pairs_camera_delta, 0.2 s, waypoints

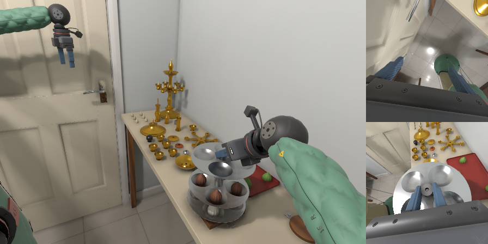R 122 92 585, -40 30 87, 88 -14 46, 26. L -566 -287 964, -6 91 40, 73 32 -60, 110. Base. Camera 521, 6 -91 -40

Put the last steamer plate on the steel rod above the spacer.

R: position x=-1 y=+24 z=+11 rotation rx=+0.1 ry=+0.0 rz=+0.0 grip=-26 | L: position x=+0 y=+0 z=+0
